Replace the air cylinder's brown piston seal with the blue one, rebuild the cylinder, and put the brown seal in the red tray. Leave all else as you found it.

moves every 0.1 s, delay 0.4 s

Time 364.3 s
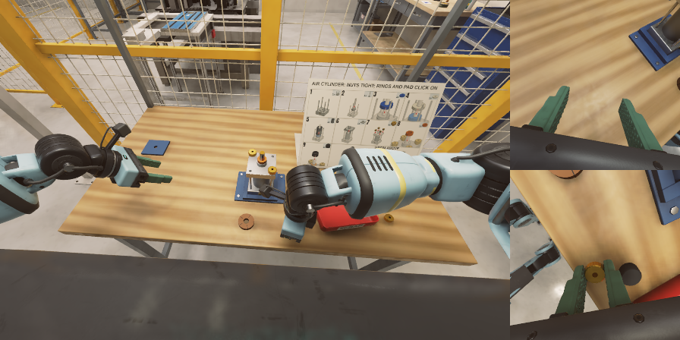C552 R529628299500600501519499598024e604558293 L438612333547577543567500426064e365563249

R479466527500451500500
R478467528500451500500
R477468529500452500500
R476469531500453500500
R476478530500456500500
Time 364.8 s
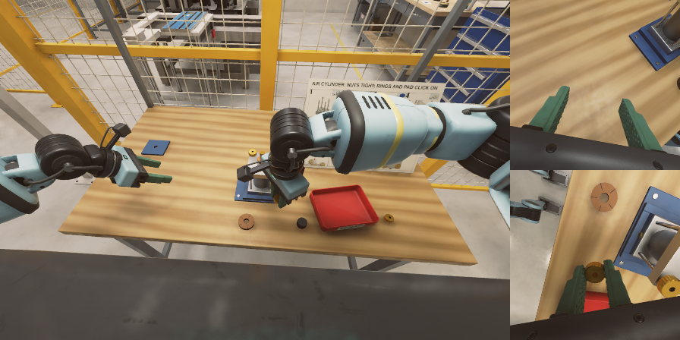C552 R518606312500600500436500577024e593544299 L438612333547577543567500426064e365563249

R477494528501460500500
R483513521501466501500
R493526510500473501500
R500525502500483500500
R501513499501493500500
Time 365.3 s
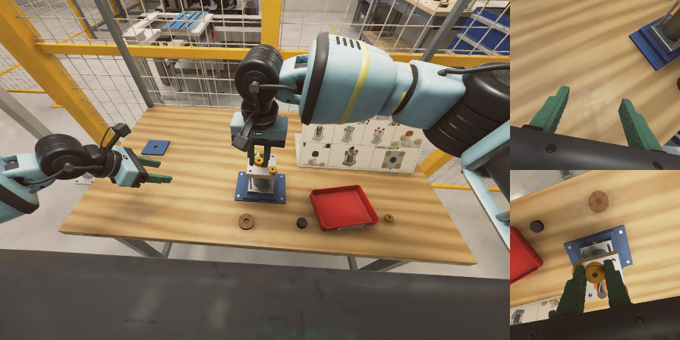C552 R505591328500600500400500500024e576539302 L438612333547577543567500426064e365563249

R499503499501498500500
hold
R500500500
R501505500
R501514500
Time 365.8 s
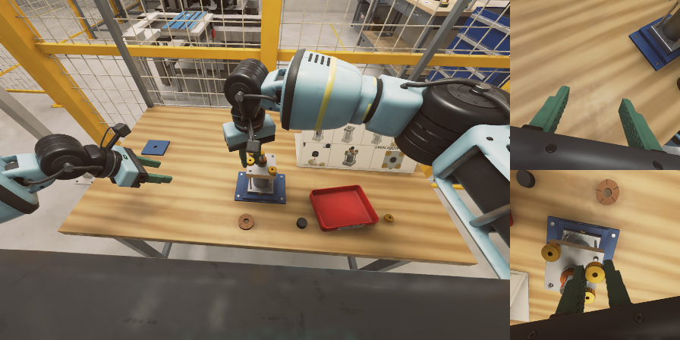C552 R502600332500600501406500466024e573544302 L438612333547577543567500426064e365563249

R500518500500493500500
R500514500500479500500
R500508500500470500500
R500504500500468500500
R500503500500475500500e499498500
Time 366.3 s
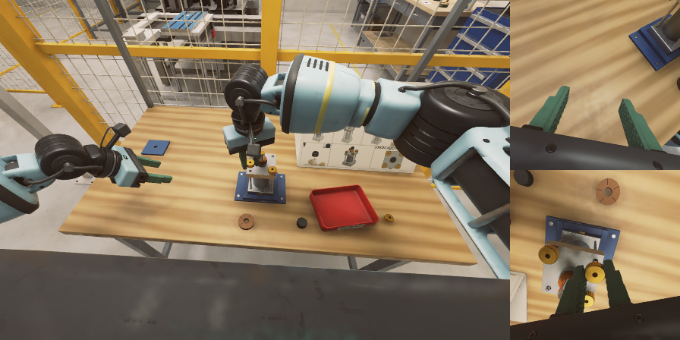C552 R502604332500600501407500464024e573547302 L438612333547577543567500426064e365563249

R500503500500488500500
hold
hold
hold
R501502500500521499500
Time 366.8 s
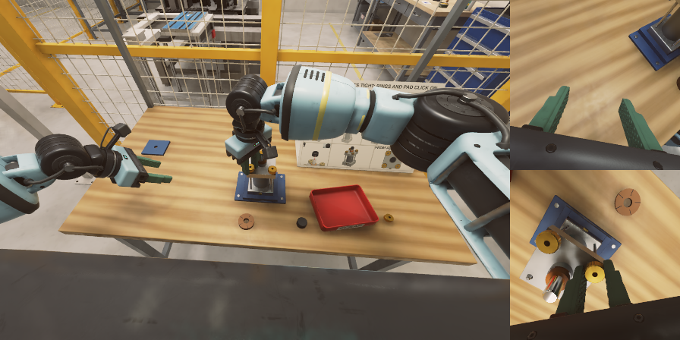C552 R502607332500600501432500427023e573547303 L438612333547577543567500426064e365563250

R501502500500544499500
R501502500500554500500
R500502500500556500500
R500502500500556500500
R500502500500556500500
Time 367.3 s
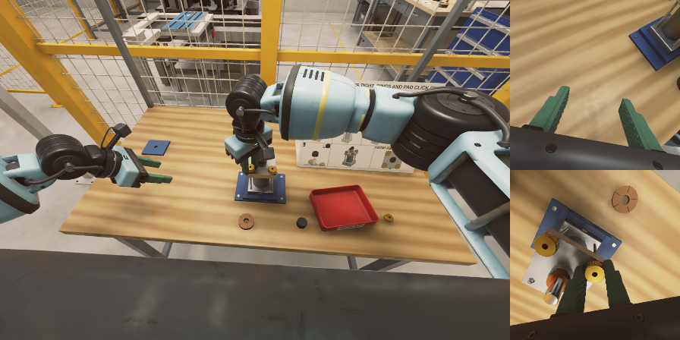C552 R502607332500600501413500451023e573547302 L438613333547577543567500426064e365563250

R500502500500556500500
R500502500500556500500
R500502500500556500500
R499502500500556500500
R499501500500556500500
